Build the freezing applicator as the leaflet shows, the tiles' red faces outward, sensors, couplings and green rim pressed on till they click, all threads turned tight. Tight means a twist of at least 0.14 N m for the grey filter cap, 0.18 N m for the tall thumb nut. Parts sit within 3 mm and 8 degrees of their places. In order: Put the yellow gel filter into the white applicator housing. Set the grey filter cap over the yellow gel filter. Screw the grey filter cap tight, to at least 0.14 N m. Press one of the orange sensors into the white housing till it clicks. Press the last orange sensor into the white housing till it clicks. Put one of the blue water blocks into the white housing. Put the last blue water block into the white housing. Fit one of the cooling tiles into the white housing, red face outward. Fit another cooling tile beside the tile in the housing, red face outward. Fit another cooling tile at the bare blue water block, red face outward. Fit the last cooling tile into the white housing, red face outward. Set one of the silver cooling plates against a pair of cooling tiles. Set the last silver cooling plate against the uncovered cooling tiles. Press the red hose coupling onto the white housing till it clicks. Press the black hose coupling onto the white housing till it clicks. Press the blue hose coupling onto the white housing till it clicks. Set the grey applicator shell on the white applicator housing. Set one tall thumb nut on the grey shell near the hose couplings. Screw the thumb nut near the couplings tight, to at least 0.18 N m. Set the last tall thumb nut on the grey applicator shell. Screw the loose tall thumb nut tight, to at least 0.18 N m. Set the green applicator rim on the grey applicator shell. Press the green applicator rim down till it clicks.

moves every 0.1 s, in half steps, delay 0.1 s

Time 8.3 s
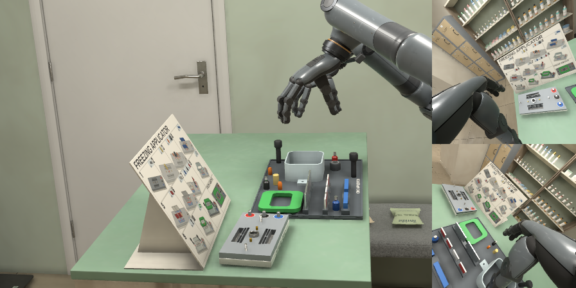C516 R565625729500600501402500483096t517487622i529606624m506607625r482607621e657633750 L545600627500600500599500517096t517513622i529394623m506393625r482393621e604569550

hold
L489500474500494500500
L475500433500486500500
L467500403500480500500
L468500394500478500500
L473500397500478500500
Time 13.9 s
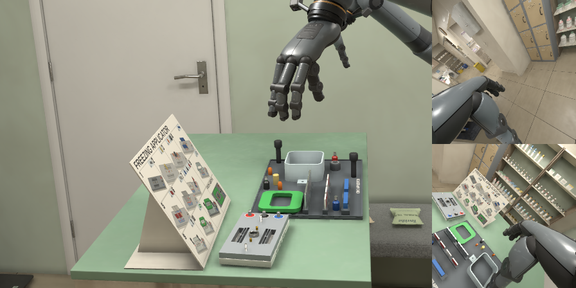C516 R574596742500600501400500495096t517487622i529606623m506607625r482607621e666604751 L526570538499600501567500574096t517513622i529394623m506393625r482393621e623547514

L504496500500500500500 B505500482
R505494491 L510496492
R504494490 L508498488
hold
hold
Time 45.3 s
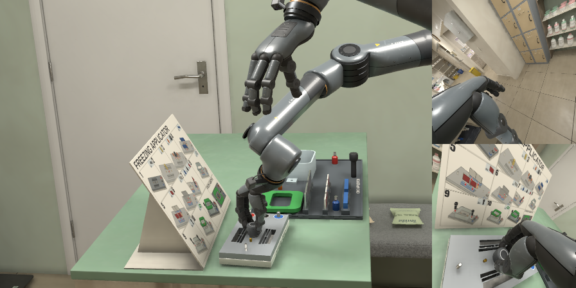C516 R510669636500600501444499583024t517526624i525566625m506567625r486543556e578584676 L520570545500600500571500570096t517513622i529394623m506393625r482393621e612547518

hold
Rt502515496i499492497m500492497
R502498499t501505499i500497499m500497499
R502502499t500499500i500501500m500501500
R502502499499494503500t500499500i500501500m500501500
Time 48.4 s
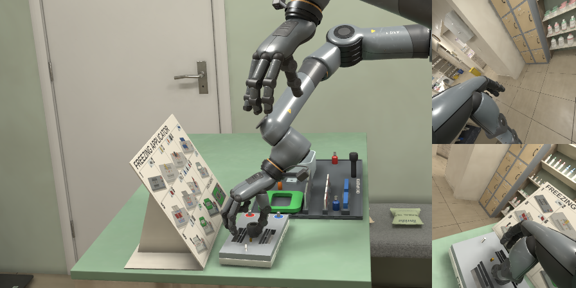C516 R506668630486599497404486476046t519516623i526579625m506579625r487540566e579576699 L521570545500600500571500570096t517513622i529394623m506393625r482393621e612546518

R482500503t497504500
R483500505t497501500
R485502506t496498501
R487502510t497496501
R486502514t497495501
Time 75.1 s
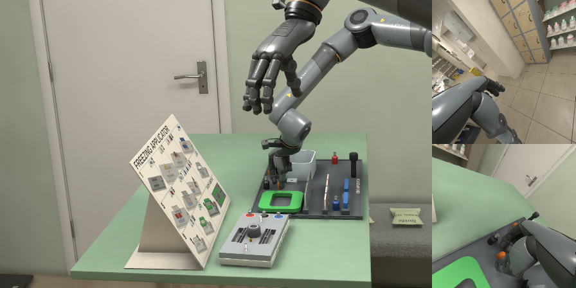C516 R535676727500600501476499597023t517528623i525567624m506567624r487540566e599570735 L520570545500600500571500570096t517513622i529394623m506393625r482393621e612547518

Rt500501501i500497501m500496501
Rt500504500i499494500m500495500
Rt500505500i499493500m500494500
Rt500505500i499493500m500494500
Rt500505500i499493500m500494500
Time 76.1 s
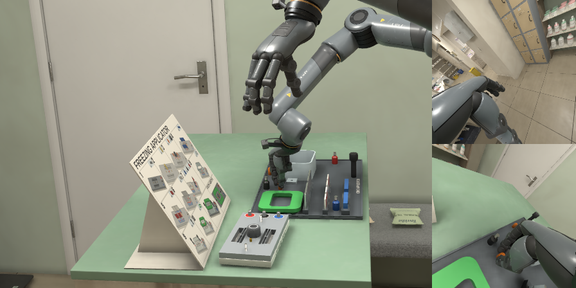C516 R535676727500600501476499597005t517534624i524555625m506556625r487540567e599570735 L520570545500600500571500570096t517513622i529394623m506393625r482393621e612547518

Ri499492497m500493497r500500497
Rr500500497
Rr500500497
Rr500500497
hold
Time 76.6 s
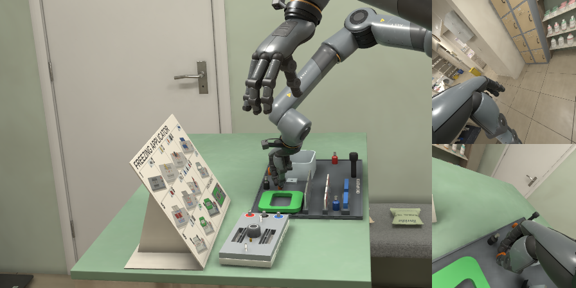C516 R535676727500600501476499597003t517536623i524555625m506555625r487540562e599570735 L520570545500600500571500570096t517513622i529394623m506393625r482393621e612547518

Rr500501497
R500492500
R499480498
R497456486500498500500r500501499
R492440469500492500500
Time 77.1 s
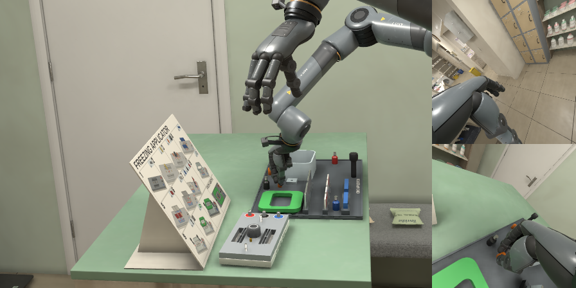C516 R535674726500600501476499597003t517536623i524555624m506556625r487541558e599569735 L520570545500600500571500570096t517513622i529394623m506393625r482393621e612547518

R486442439500482500500
R480456413500476500500
R473474397500474500500
R471488391499472498500e457496453
R471496391499470498500
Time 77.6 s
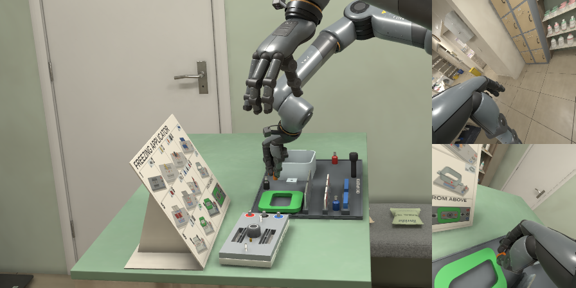C516 R530662706499600500458499591003t517536623i524555624m506556625r487542557e597564731 L521570545500600500571500570096t517513622i529394623m506393625r482393621e612547518

R473498392500470500500
R474500394500470500500
R473498392498470501500
R472498390498472501500
R473500392500472500500
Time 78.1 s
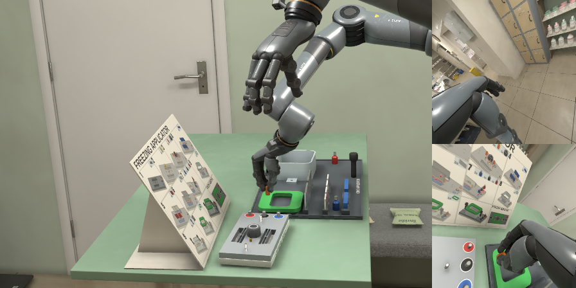C516 R522661676500600500435500576003t517536623i524555624m506556625r487542557e586565717 L520570545500600500571500570096t517513622i529394623m506393625r482393621e612547518

R474502394501470502500
R475504396499470503500
R477504408498474501500
R482508423498480501500
R487514447498486501500
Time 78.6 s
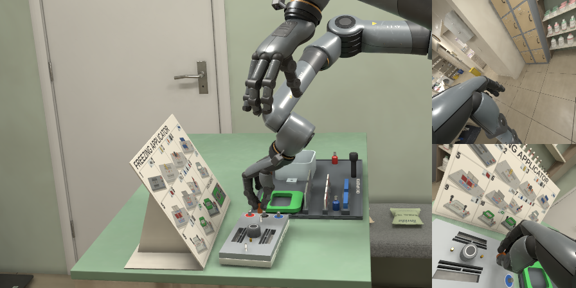C516 R515662650500600501418500557003t517536623i524555624m506556625r487542557e579570701 L520570545500600500571500570096t517513622i529394623m506393625r482393621e612547518

R491516467500490500500
R496512484
R500508496
hold
R501500502498500501500
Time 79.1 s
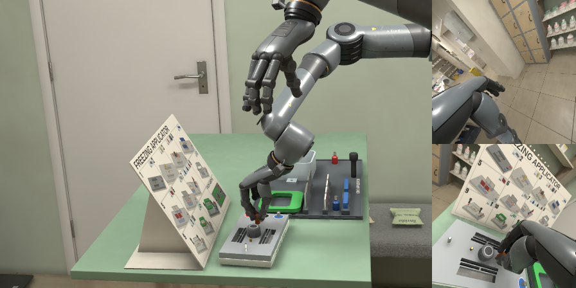C516 R514666643500600501415500552003t517536623i524555624m506556625r487542557e578573694 L520570545500600500571500570096t517513622i529394623m506393625r482393621e612547518

hold
hold
R499506503
R498512505
R496516506
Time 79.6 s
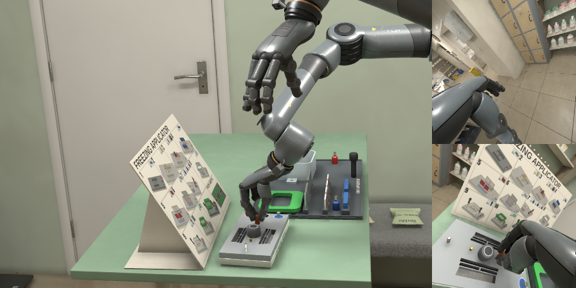C516 R514666643500600500414500552003t517536623i524555624m506556625r487542557e578573695 L520570545500600500571500570096t517513622i529394623m506393625r482393621e612547518

R496516506t502514495i500494498m500492496r500501499
R500510504
hold
hold
R500510500t502516494i499491497m500490495
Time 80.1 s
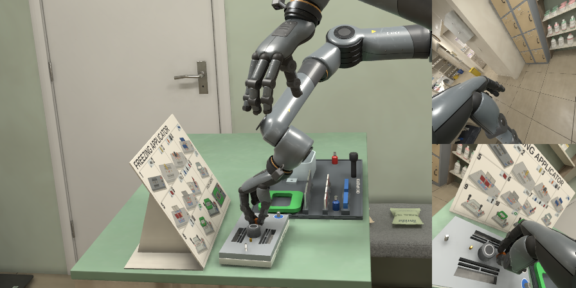C516 R513669644500600500414500552003t517536623i524555625m506556625r486543556e578575694 L520570545500600500571500570096t517513622i529394623m506393625r482393621e612547518

R500522500t503523491i499488495m500487493
R502528499t503524490i499487495
R502532499
R502532499
hold
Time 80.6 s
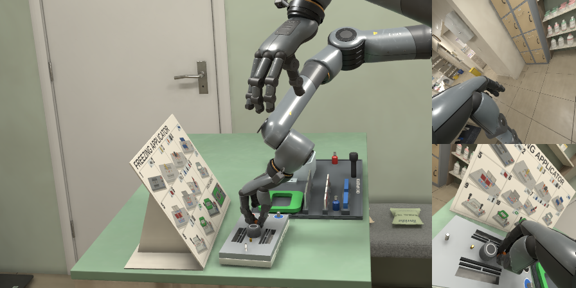C516 R513671644499600500415499552002t517536623i524554625m506555624r486543556e578577693 L522569545499600500571500570096t517513622i529394623m506393625r482393621e612547518

hold
R502530499 L491504499
R502528499
R502514499
R502500499
R500496500
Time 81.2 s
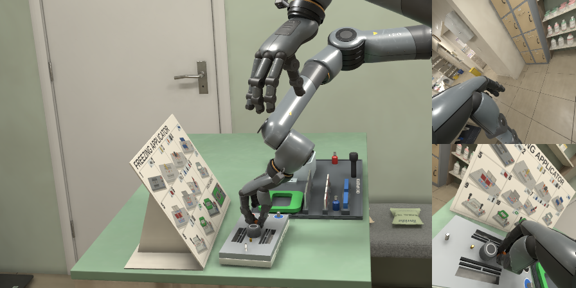C516 R513671644499600500415499552002t517536623i524554625m506555624r486543556e578577693 L522570545499600500571500570096t517513622i529394623m506393625r482393621e612547518

R500494500 L496500502
hold
R502494499
hold
hold
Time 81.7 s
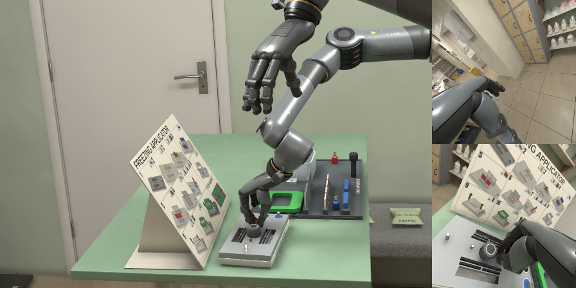C516 R513670644500600500414500552002t517536623i524555625m506555624r486543556e578576694 L520570545500600500571500570096t517513622i529394623m506393625r482393621e612547518

R500498500t502519493i499490496m500491495
R500500500t500506498i500497499m500497499
Rt500499500i500501500m500501500
R502498499t500499500i500502500m500502500
R502482499t500499500i500502500m500502500
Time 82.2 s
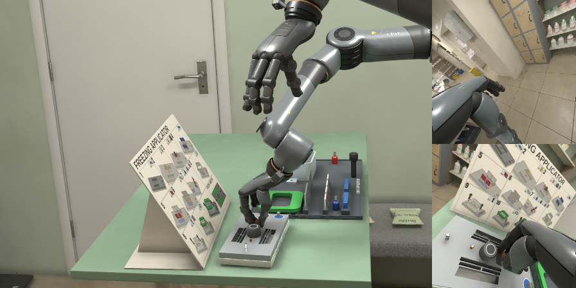C516 R513670644500600500414500552004t517535623i524555625m506556625r486543556e578576694 L520570545500600500571500570096t517513622i529394623m506393625r482393621e612547518

R502466504t500498500i500502500m500502500
R505460522499504498500t500495500i501506500m500506500r500499502
R507464545500510496500t500491500i501511500m500510500r500499505
R510474576502514495500t500493500r500497506
R512486597503518492500m500505500r500498506
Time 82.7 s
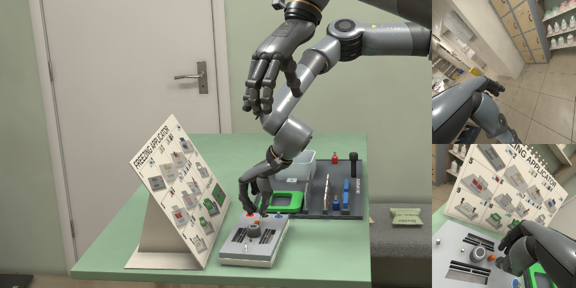C516 R514663649501600500416501555017t517529623i525563625m506563625r487542558e579571699 L520570545500600500571500570096t517513622i529394623m506393625r482393621e612547518

R514494609504522490500r500499505
R515498611504522490500r500500504
R514500609504522490500
R516500608505522491500
R516500608505520491500
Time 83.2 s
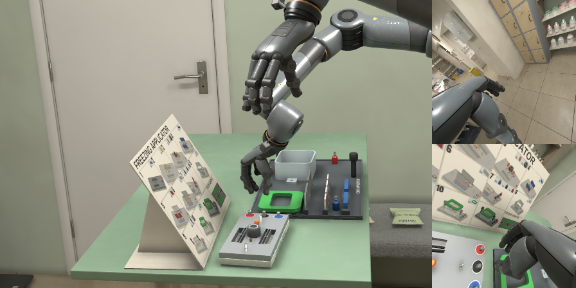C516 R518661677509600502428505570026t517525623i525568625m506568625r487540566e585567714 L520570545500600500571500570096t517513622i529394623m506393625r482393621e612547518

R514500609505520491500
R514500609505522491500
R514500609507522491500e524494531
R514500609507520491500e519494525
R515500606508520493500
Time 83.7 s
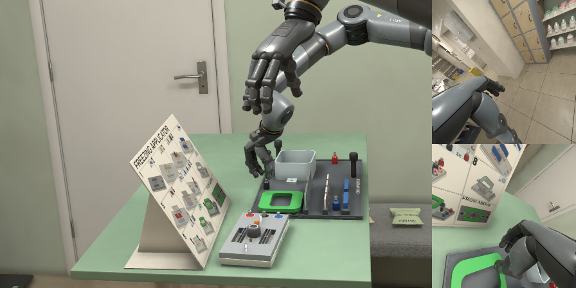C516 R522661706518598504444506583027t517525623i525568625m506568625r487540566e592566726 L520570545500600500571500570096t517513622i529394623m506393625r482393621e612547518

R515500606508520493500
R514502609508520493500
R514502609508522493500
R514502609508522493500
R515504606510520492500
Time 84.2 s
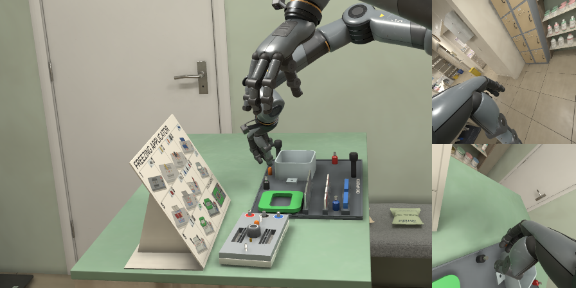C516 R526661735526596507461504592027t517525623i525568625m506568625r487540566e597567732 L520570545500600500571500570096t517513622i529394623m506393625r482393621e612547518

R515508600510518492500
R511520580507514495500
R508532555506510498500
R505538528
R501536508
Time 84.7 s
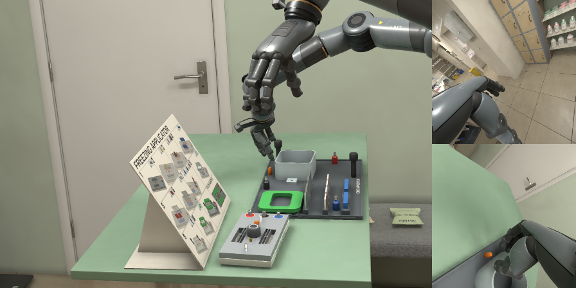C516 R530665759533594508476500597027t517525623i525568625m506568625r487540566e597573733 L520570545500600500571500570096t517513622i529394623m506393625r482393621e612547518

R499524498
R499510498
hold
hold
hold
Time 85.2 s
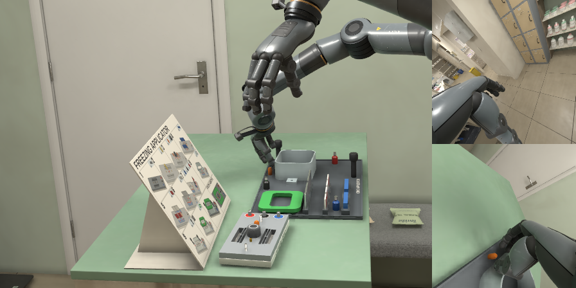C516 R530671760533594509476499597027t517525623i525568625m506568625r487540566e595577731 L520570545500600500571500570096t517513622i529394623m506393625r482393621e612547518

R499516498
R499530498
R499532498
R500524500
R502514499
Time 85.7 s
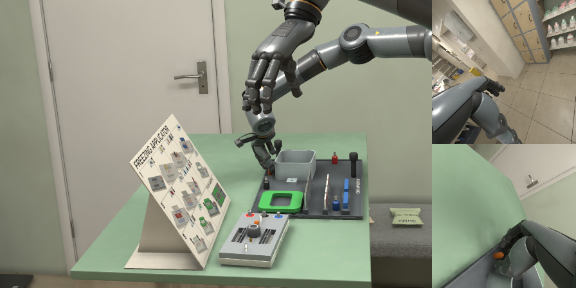C516 R530676760533594509476499597027t517525623i525568625m506568625r487540566e594580730 L520570545500600500571500570096t517513622i529394623m506393625r482393621e612547518

R500504500500500500500
R500500500
hold
Rt500503500i500496500m500497500
Rt500505500i499494500m500495500
Ri499493500m500495500
